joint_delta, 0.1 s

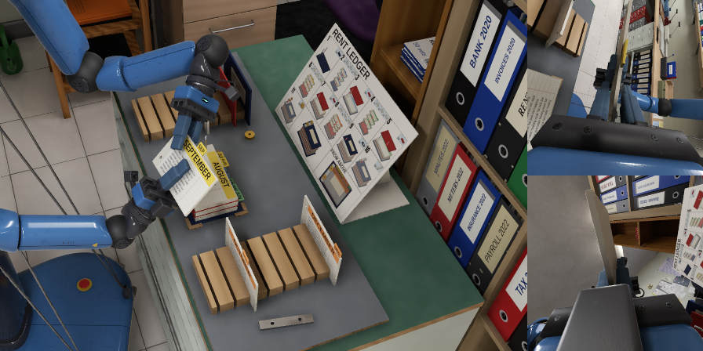R joints -18 -13 83 -2 64 93, 458 -89 234, 68 25 69, 65 25 -72, 9. L joints -9 15 102 65 -110 168, 446 -35 243, -26 -82 -51, -64 -25 72, 22. Torso joints 803. Base. Camera 552 -1041 1309, 5 66 -75, 100 -2 5

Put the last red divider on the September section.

R491488494510503489491 L517516493506485496500 B500500500
